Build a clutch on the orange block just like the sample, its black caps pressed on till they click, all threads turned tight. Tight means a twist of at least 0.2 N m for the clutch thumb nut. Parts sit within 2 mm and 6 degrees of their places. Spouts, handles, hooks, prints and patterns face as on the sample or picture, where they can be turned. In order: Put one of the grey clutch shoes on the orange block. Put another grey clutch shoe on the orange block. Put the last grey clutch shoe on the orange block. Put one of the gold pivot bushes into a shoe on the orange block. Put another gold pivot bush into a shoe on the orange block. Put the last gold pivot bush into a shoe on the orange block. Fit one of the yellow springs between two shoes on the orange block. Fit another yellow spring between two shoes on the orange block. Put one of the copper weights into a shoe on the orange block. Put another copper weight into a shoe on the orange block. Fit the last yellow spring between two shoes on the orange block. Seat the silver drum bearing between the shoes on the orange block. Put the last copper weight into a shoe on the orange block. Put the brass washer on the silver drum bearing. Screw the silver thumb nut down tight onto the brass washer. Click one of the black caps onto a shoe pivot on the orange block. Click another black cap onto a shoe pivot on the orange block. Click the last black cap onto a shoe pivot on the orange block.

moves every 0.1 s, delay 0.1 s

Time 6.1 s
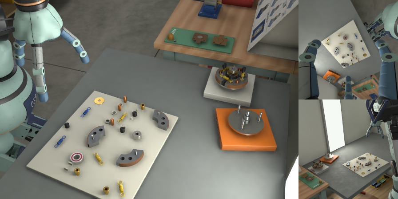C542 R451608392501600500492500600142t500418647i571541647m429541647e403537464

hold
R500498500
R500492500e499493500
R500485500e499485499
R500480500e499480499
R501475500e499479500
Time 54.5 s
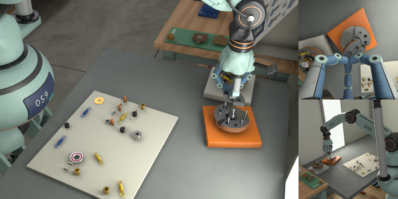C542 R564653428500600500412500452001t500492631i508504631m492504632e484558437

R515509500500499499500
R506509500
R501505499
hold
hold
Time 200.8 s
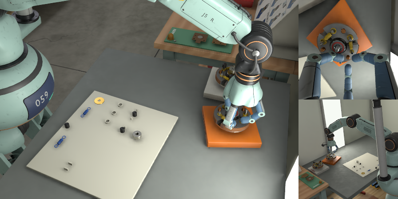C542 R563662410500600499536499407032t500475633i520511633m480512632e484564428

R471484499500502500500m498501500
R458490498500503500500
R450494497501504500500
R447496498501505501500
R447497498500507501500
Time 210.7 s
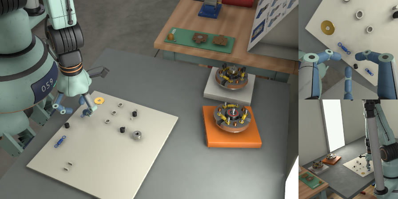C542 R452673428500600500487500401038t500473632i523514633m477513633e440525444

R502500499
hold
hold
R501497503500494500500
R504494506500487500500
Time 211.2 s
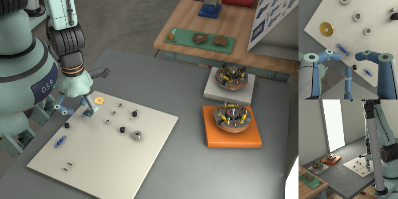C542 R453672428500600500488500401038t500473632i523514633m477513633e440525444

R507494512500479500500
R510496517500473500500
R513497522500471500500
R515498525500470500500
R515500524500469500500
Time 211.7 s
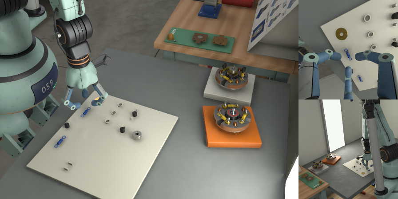C542 R457670437500600499532499405038t500473632i523514633m477513633e441523452

R513502522501470500500
R511504518501474500500
R508506514501480499500
R505507508500488499500
R502507503500496500500
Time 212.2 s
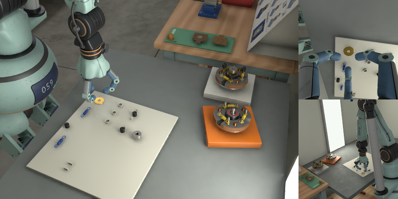C542 R463672447501600500572500430038t500473632i523514633m477513633e445525455

hold
hold
R500500500
hold
hold
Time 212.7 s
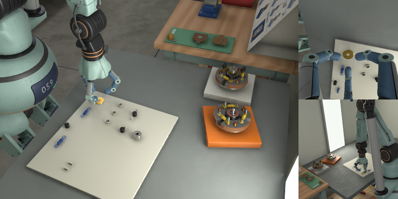C542 R463673447500600500573500431038t500473632i523514633m477513633e446526455

R500504500
R500508500
R500511500
R500511500
R500510500
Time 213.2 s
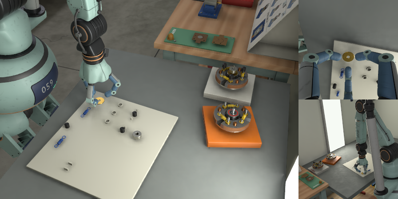C542 R463677447500600500573500431038t500473632i523514633m477513633e451529453

R500507500
R500505500
R500503500
hold
hold
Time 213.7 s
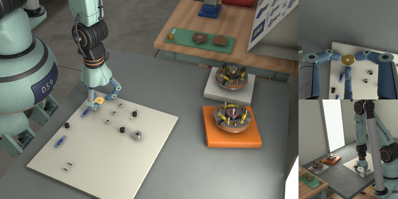C542 R463680447500600500573500431038t500473632i523513632m477513632e453531452

Rt500506500i496498500m504498500
hold
Ri496498500m504498500
Rt500503500i496497500m504498500
Rt500502500i496497500m504497500
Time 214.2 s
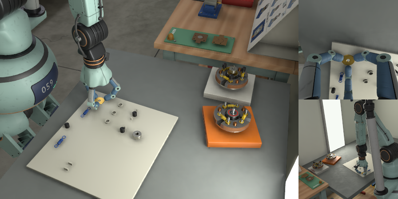C542 R463680447500600500573500431027t500479632i519511632m481511632e453531452

Rt500503500i496497500m504497500
Rt500499499i499499499m501499499
Rt500501498i496498497m504498497
hold
hold
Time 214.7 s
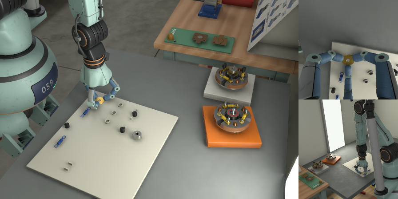C542 R463680447500600500573500431026t500479632i518510632m482510632e453531452

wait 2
R500493500500500500500
R501486500
R502477499
R505471498
R518469494
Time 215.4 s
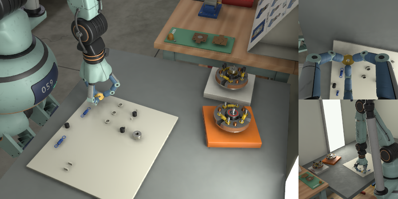C542 R464672447500600500573500431026t500479632i518510632m482510632e444524456

R532471490500498501500
R543477487500497501500
R548483486500497500500
R550487486500497500500
R551490485500496500500
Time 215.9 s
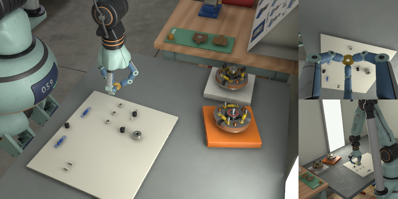C542 R484659441500600500575500434026t500479632i518510632m482510632e443523457

R552492485500495499500
R552494485500495499500
R551495485500496499500
R551496485500496499500
R551497485499496499500
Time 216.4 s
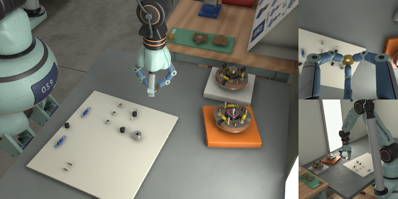C542 R512655434500600500580500441026t500479632i518510632m482510632e456533454

R552498485499496499500
R552499485500496500500
R552500485500496500500
R551502485500496499500
R548502486500496498500
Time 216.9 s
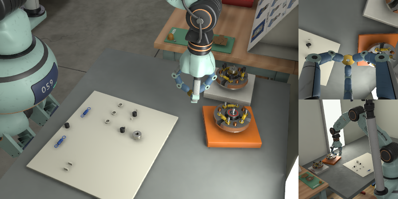C542 R540655426499600500585501447026t500479632i518510632m482510632e471551450

R543503487499496499500
R538504489499496499500
R531505491
R524506493500498499500
R514507496
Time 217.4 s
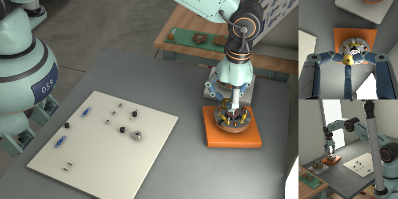C542 R560657421499600500588501452026t500479632i518510632m482510632e482575447

R507507498
R503504499
hold
hold
hold
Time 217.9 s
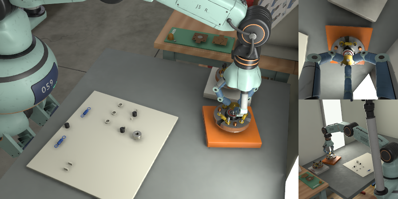C542 R563659420500600500588500453026t500479632i518510632m482510632e483579446

hold
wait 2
R499503500
R499505500500500499500
R500505500
R500504500
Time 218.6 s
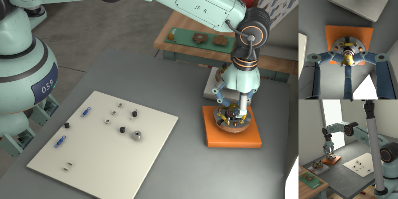C542 R563661420501600500588499453026t500479632i518510632m482510632e482578446

R500505500
R500504500
hold
R500501500
hold
